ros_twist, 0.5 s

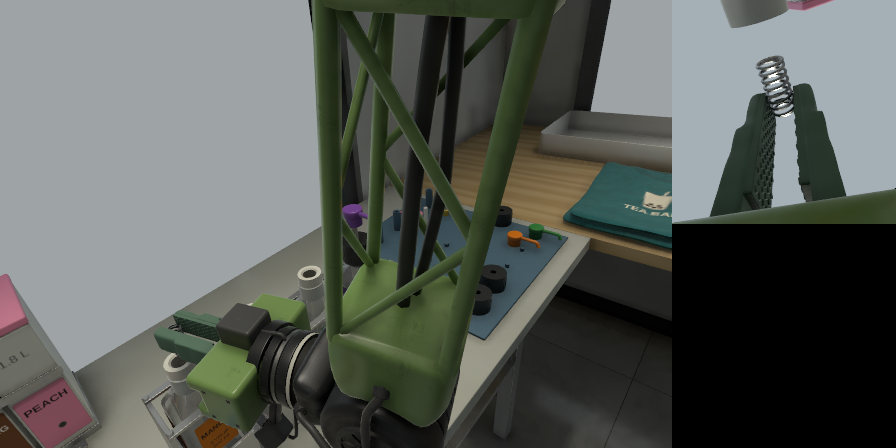R 784 317 232, 79 61 -1, -61 79 0, 15. Base. Camera 423 266 500, 80 -34 -49, -45 -89 -13

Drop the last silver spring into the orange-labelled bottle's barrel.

twist: {linear: {x: 0.022, y: 0.019, z: -0.022}, angular: {x: 0.00, y: 0.00, z: -0.01}}
gripper: {position: 0.011}
cmd_vel: {linear: {x: 0.000, y: 0.000}, angular: {z: 0.000}}
